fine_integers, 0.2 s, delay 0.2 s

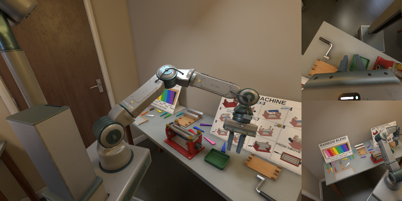R 233 -500 918, -38 16 -91, -2 98 18, 24. Base. Camera -308 -415 1371, 82 42 -38, 41 -91 -13
23274,-50035,91770,785,-27440,-2424,2431,0,0,0

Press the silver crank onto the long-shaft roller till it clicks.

21214,-59566,86217,-6562,-25664,-1889,2431,-1,0,-2
